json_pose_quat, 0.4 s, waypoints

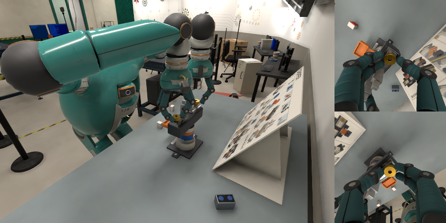R 483 -199 170, 0 -1 -100, -74 -68 0, 21, tips 0 -21 145, 12 16 146, -12 18 146. L 509 -71 169, 0 0 -100, 91 41 0, 25, tips 0 21 145, 12 -22 146, -12 -20 146. Base. Camera 651 -602 433, -38 78 -50, 90 43 -2
{"right": {"position": [0.483, -0.199, 0.170], "rotation": [0.003, 0.915, -0.402, 0.002], "gripper": 0.021, "thumb": [0.000, -0.021, 0.145], "index": [0.012, 0.016, 0.146], "middle": [-0.012, 0.018, 0.146]}, "left": {"position": [0.509, -0.071, 0.169], "rotation": [0.000, -0.545, -0.838, -0.002], "gripper": 0.025, "thumb": [0.000, 0.021, 0.145], "index": [0.012, -0.022, 0.146], "middle": [-0.012, -0.020, 0.146]}, "base": [0.000, 0.000, 0.000]}

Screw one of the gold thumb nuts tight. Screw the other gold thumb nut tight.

{"right": {"rotation": [0.002, 0.922, -0.386, 0.002], "gripper": 0.019, "thumb": [0.000, -0.022, 0.146], "index": [0.012, 0.016, 0.147], "middle": [-0.012, 0.015, 0.147]}, "left": {"position": [0.508, -0.071, 0.169], "rotation": [-0.001, -0.530, -0.848, -0.002], "gripper": 0.020, "thumb": [0.000, 0.017, 0.146], "index": [0.012, -0.019, 0.146], "middle": [-0.012, -0.016, 0.146]}}
